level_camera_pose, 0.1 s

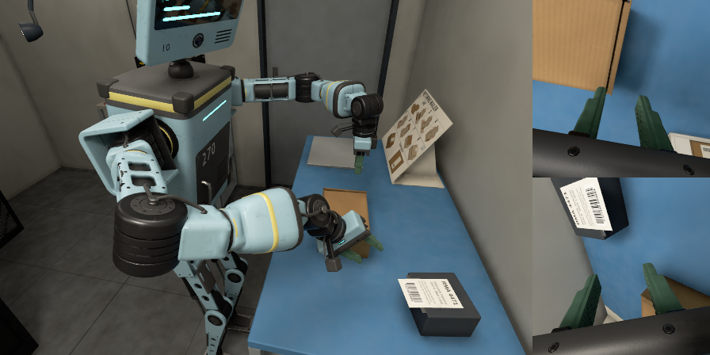R 218 531 500, 72 69 12, -70 72 5, 50. L 286 508 856, 0 100 1, 23 -1 97, 35. Base. Camera 672, -2 53 85, 100 4 0
R555633375572569512430572505050 L572627464500600501523499597035 B500500500

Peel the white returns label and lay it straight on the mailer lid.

R559633362585550516449586502050
